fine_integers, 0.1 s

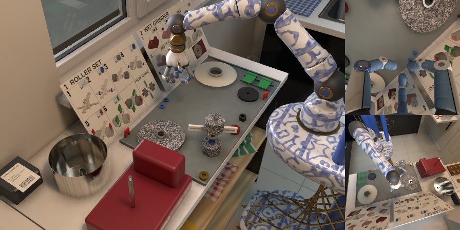R 600 140 1029, -2 1 -100, 99 16 -2, 24, tips 0 -21 131, 17 10 129, -17 10 130. Base. Camera -33 1182 1961, 39 -63 -67, -84 -54 1
60004,14004,102937,-20261,-23728,99,2393,0,-2128,13062,1658,978,12949,-1683,955,12964,0,0,0

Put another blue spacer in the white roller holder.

63163,12450,99109,-21646,-22618,-8,3378,0,-2496,13202,2172,1237,13226,-2193,1204,13240,-19,10,1
